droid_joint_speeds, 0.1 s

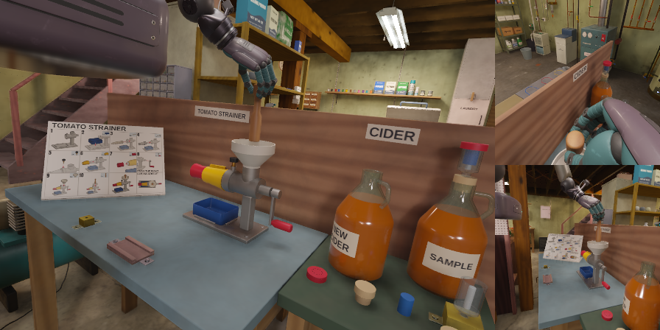R joints -10 29 13 121 85 -47 7, 564 46 1160, 56 13 -82, 26 -96 2, 21, tips 15 29 124, 21 65 125, 3 65 125, -12 60 122, -27 61 110. Torso joints 901. Camera -37 -335 1110, 82 53 -21, 56 -82 9

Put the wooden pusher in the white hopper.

[-0.01, 0.04, -0.01, -0.01, -0.03, 0.00, 0.03, 0.94, 0.000, 0.000, 0.000, 0.000, 0.000, 0.000, 0.000, 0.000, 0.000, 0.000, 0.000, 0.000, 0.000, 0.000, 0.000, 0.000]
